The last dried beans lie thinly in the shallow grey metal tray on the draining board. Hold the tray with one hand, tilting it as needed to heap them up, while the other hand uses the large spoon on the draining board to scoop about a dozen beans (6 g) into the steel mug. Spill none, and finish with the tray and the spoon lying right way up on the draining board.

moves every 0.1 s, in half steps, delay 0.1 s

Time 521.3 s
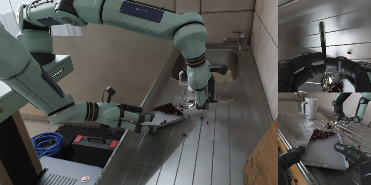C528 R488614415583542536544490411085t500440676i515532676m485565677e412509345 L542608420526594522467530411000t500511659i515489661m485492660e437521438

hold
hold
hold
hold
hold
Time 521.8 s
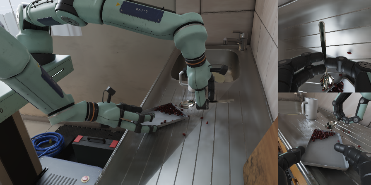C528 R488614415583542536544490411085t500440676i515532676m485565677e412509345 L542608420526594522467530411000t500511659i515489661m485492660e437521438

hold
hold
hold
hold
hold
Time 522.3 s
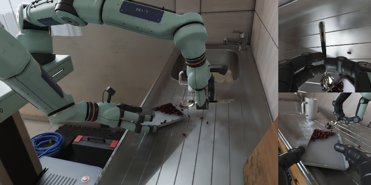C528 R488614415583542536544490411085t500440676i515532676m485565677e412509345 L542608420526594522467530411000t500511659i515489661m485492660e437521438

hold
hold
hold
hold
hold
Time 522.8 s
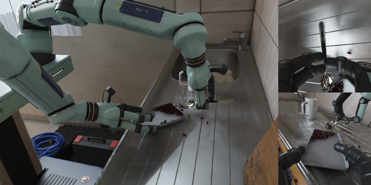C528 R488614415583542536544490411085t500440676i515532676m485565677e412509345 L542608420526594522467530411000t500511659i515489661m485492660e437521438

hold
hold
hold
hold
hold
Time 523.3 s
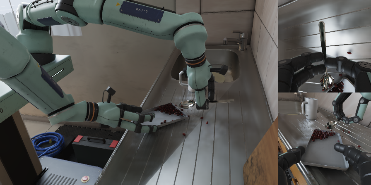C528 R488614415583542536544490411085t500440676i515532676m485565677e412509345 L542608420526594522467530411000t500511659i515489661m485492660e437521438

hold
hold
hold
hold
hold
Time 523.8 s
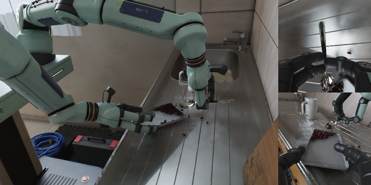C528 R488614415583542536544490411085t500440676i515532676m485565677e412509345 L542608420526594522467530411000t500511659i515489661m485492660e437521438

hold
hold
hold
hold
hold
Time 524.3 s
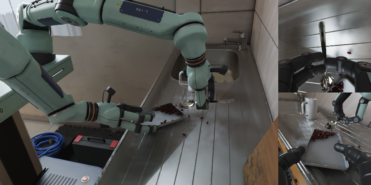C528 R488614415583542536544490411085t500440676i515532676m485565677e412509345 L542608420526594522467530411000t500511659i515489661m485492660e437521438

hold
hold
hold
hold
hold
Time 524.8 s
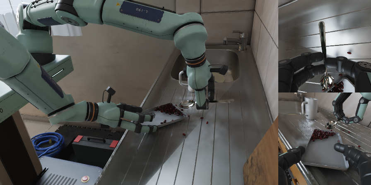C528 R488614415583542536544490411085t500440676i515532676m485565677e412509345 L542608420526594522467530411000t500511659i515489661m485492660e437521438

hold
hold
hold
hold
hold
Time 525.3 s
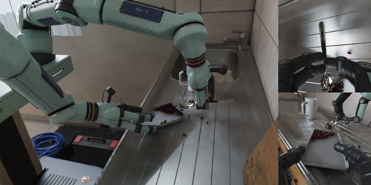C528 R488614415583542536544490411085t500440676i515532676m485565677e412509345 L542608420526594522467530411000t500511659i515489661m485492660e437521438

hold
hold
hold
hold
hold
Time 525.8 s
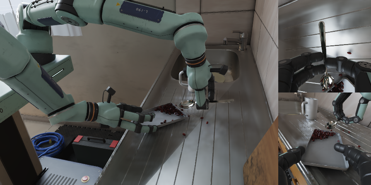C528 R488614415583542536544490411085t500440676i515532676m485565677e412509345 L542608420526594522467530411000t500511659i515489661m485492660e437521438

hold
hold
hold
hold
hold
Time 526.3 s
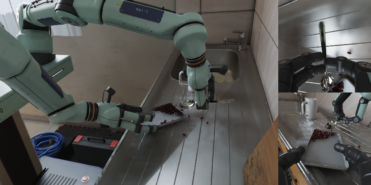C528 R488614415583542536544490411085t500440676i515532676m485565677e412509345 L542608420526594522467530411000t500511659i515489661m485492660e437521438

hold
hold
hold
hold
hold
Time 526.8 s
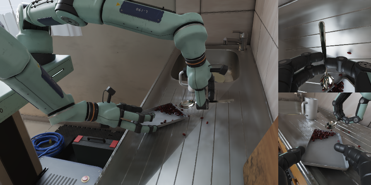C528 R488614415583542536544490411085t500440676i515532676m485565677e412509345 L542608420526594522467530411000t500511659i515489661m485492660e437521438

hold
hold
hold
hold
hold
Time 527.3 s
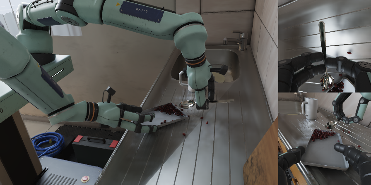C528 R488614415583542536544490411085t500440676i515532676m485565677e412509345 L542608420526594522467530411000t500511659i515489661m485492660e437521438

L482514551506492499500
L484508550507494492500
L489500546509496482500
L491492540513498476500
L487490528513500472500
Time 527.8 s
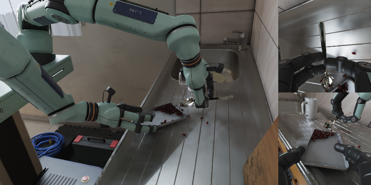C528 R488614415583542536544490411085t500440676i515532676m485565677e412509345 L543607424537589527471539412000t500511659i515489661m485492660e428517431

L479494526513500472500
L474498524513500472500
L477498516511500472500
L481502511510500480500
L486504507507500488500
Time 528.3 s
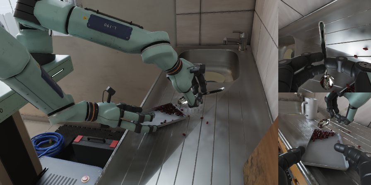C528 R488614415583542536544490411085t500440676i515532676m485565677e412509345 L538606429555576534481552417000t500511659i515489661m485492660e413519422

L487504504504500494500
L487504500
L485502496
L483500497
L483500497
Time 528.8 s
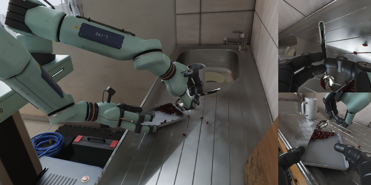C528 R488614415583542536544490411085t500440676i515532676m485565677e412509345 L535607429558573536483555418000t500511659i515489661m485492660e407522418

L484500494
L487500495
L488500499
L492500502
hold
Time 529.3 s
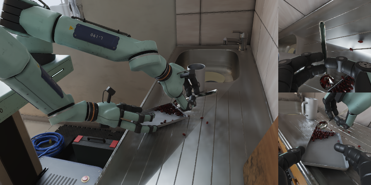C528 R488614415583542536544490411085t500440676i515532676m485565677e412509345 L533607427558573536483555418000t500511659i515489661m485492660e404522417

hold
hold
Rt500522498m500462499
hold
hold
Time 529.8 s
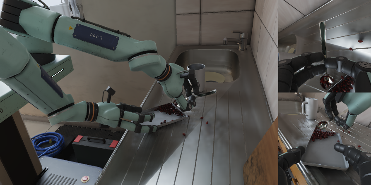C528 R488614415583542536544490411086t500440676i515532676m485565678e412509345 L533607427558573536482555418000t500511659i515489661m485492660e404522417

Rt500523498m500460497
hold
Rt500525498i500499500m500459497
hold
hold
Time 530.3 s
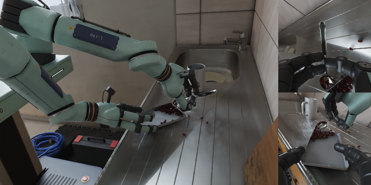C528 R488614415583542536544490411085t500440676i515532676m485565678e412509345 L533607427558573536482555418000t500511659i515490661m485492660e404522417

Rm500460497
Rt500524498m500461498
hold
hold
hold
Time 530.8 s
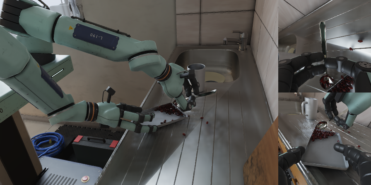C528 R488614415583542536544490411085t500440676i515531676m485565678e412509345 L533607427558573536482555418000t500511659i515490661m485492660e404522417

Rm500460497
hold
hold
hold
hold
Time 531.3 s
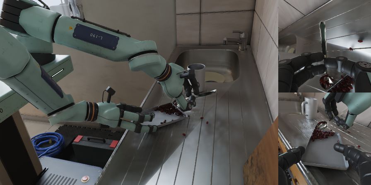C528 R488614415583542536544490411085t500440676i515531676m485565678e412509345 L533607427558573536482555418000t500511659i515490661m485492660e404522417

hold
hold
hold
hold
hold
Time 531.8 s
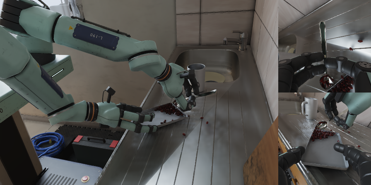C528 R488614415583542536544490411085t500440676i515531676m485565678e412509345 L533607427558573536482555418000t500511659i515490661m485492660e404522417

hold
hold
hold
hold
hold
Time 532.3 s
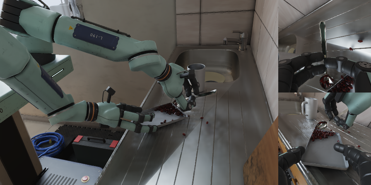C528 R488614415583542536544490411085t500440676i515531676m485565678e412509345 L533607427558573536482555418000t500511659i515490661m485492660e404522417

hold
hold
hold
hold
hold
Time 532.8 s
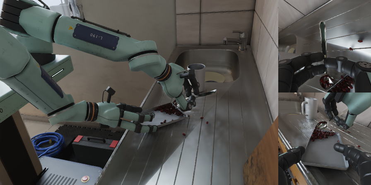C528 R488614415583542536544490411085t500440676i515531676m485565678e412509345 L533607427558573536482555418000t500511659i515490661m485492660e404522417

hold
hold
hold
hold
hold
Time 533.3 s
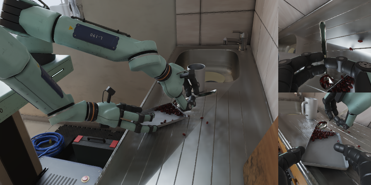C528 R488614415583542536544490411085t500440676i515531676m485565678e412509345 L533607427558573536482555418000t500511659i515490661m485492660e404522417

hold
hold
hold
hold
hold
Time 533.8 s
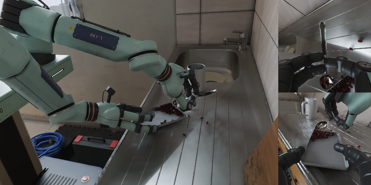C528 R488614415583542536544490411085t500440676i515531676m485565678e412509345 L533607427558573536482555418000t500511659i515490661m485492660e404522417

hold
hold
hold
hold
hold
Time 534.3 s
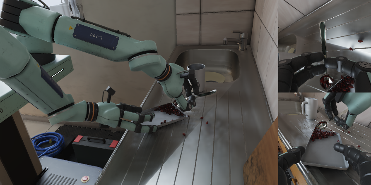C528 R488614415583542536544490411085t500440676i515531676m485565678e412509345 L533607427558573536482555418000t500511659i515490661m485492660e404522417

hold
hold
L499500503497500504500
L502502504495500509500
L505504506494498514500
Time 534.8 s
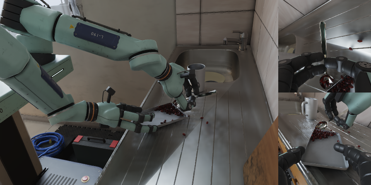C528 R488614415583542536544490411085t500440676i515531676m485565678e412509345 L533607427556575535481553417000t500511659i515490661m485492660e406520418

L508506507491500518500
L509506509490500520500
L509504509488500521500
L511500508488500521500
L512496505490500520500
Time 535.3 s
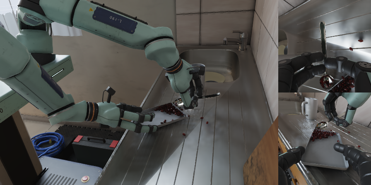C528 R488614415583542536544490411085t500440676i515531676m485565678e412509345 L536609429541587529472542413000t500511659i515489661m485492660e420513427

L515492499494502514500
L520490490496506506500
L522488476501510493500
L523490464506512484500
L515494453507510479500
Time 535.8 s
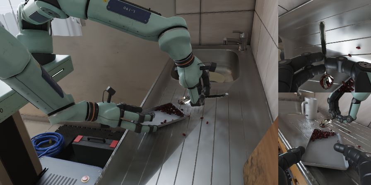C528 R488614415583542536544490411085t500440676i515531676m485565678e412509345 L541607425539588525467539414000t500511659i515489661m485492660e426513431

L510496453508504476500
L507498454509500473500
L502500459508500476500
L498504472506500481500
L496506487504500489500
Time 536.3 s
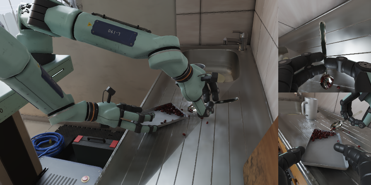C528 R488614415583542536544490411085t500440676i515531676m485565678e412509345 L545606411557576531474553419000t500511659i515489661m485492660e419527423

L492506497502500495500
L487502504501500497500
L482500504
L482500504
L482500504500500500500
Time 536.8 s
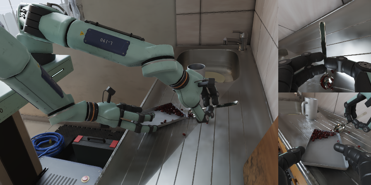C528 R488614415583542536544490411085t500440676i515531676m485565678e412509345 L543607408560574531475554420000t500511659i515489661m485492660e416529422

L483500506
L484500508
L486502509
hold
hold
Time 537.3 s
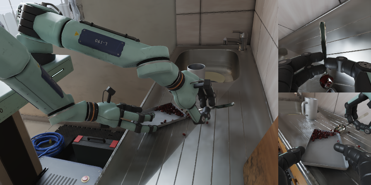C528 R488614415583542536544490411085t500440676i515531676m485565678e412509345 L540607407560574530474554420000t500511659i515490661m485492660e414528420

L494500510500498500500
hold
hold
hold
hold
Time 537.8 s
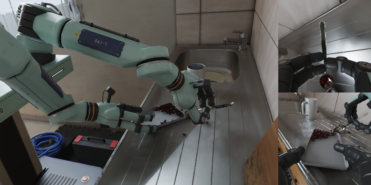C528 R488614415583542536544490411085t500440676i515531676m485565678e412509345 L540607407560574531475554420000t500511659i515490661m485492660e413528420

hold
hold
hold
hold
hold
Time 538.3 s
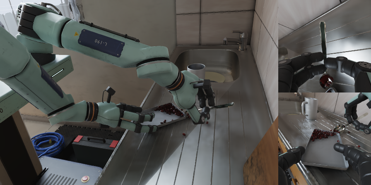C528 R488614415583542536544490411085t500440676i515531676m485565678e412509345 L540607407560574531475554420000t500511659i515490661m485492660e413528420

hold
hold
hold
hold
Rm500461497
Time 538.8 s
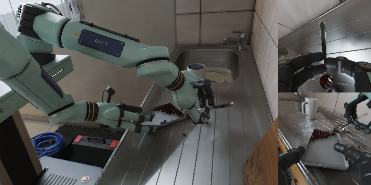C528 R488614415583542536544490411085t500440676i515531676m485565678e412509345 L540607407560574531475554420000t500511659i515490661m485492660e413528420

hold
hold
hold
hold
hold
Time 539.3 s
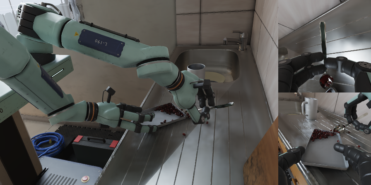C528 R488614415583542536544490411085t500440676i515531676m485565678e412509345 L540607407560574531475554420000t500511659i515490661m485492660e413528420

hold
hold
hold
hold
hold
